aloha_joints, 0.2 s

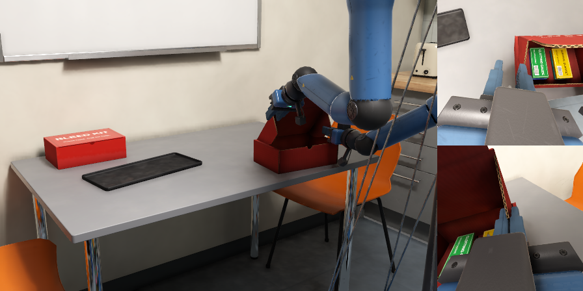R joints -26 -17 75 -117 -53 135, 453 -213 848, 94 -34 -2, -34 -94 -7, 6. L joints -25 -16 118 -7 -51 -1, 477 55 940, 74 -24 -63, -40 -91 -13, 26. Torso joints 746. Base. Camera -536 1207 1265, 72 -64 -27, -67 -74 0
[-0.432, -0.275, 2.051, -0.120, -0.890, -0.019, 0.27, -0.446, -0.291, 1.301, -2.041, -0.923, 2.354, 0.07, 0.746, 0.000, 0.000, 0.000]

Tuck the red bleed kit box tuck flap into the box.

[-0.349, -0.225, 2.106, -0.004, -1.067, -0.283, 0.30, -0.443, -0.288, 1.297, -2.042, -0.921, 2.353, 0.00, 0.746, 0.000, 0.000, 0.000]
